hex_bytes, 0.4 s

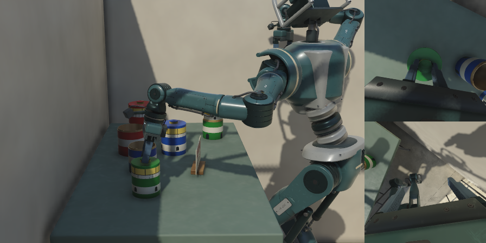R 473 267 2122, 0 100 0, 67 0 74, 110. L -118 480 1320, -24 97 -3, -13 0 99, 33. Base. Camera 602, 0 27 96, 100 0 0

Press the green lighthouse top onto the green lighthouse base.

80080080080080080000085482368B800800800FFB800800800
